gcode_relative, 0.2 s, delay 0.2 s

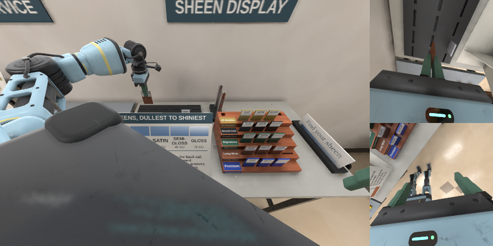R 317 -235 344, 0 0 -100, 1 -100 0, 110. L 445 536 206, 0 2 -100, -84 -55 -1, 5. Base. Head 33 47. Camera 84 44 588, 57 38 -73, 55 -83 0

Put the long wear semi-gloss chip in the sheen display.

T2 G91 G1 X-12.2 Y-47.9 Z29.1 A0.1 B0.1 C-0.4 S0.0
